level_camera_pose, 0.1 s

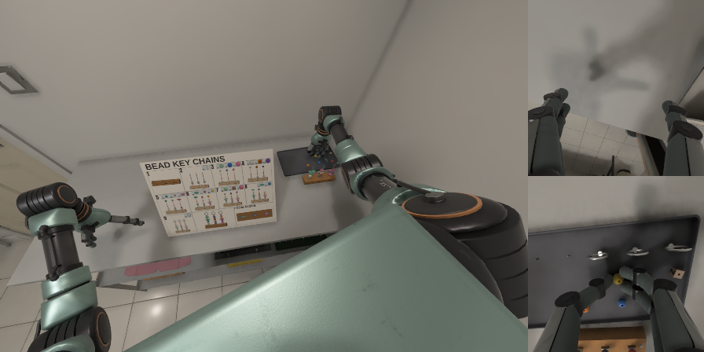R 262 664 607, 0 100 0, 99 0 16, 8, tips 0 -12 146, 12 13 147, -12 12 147. L -511 610 197, 0 100 0, 90 0 44, 126, tips 0 75 145, 12 -74 147, -12 -74 147. Base. Camera 1486, 0 81 58, 100 0 0
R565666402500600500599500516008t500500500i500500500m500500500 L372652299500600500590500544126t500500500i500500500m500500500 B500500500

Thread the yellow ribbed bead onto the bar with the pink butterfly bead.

R565666402500600500599500516001t500503499i500498500m500498500
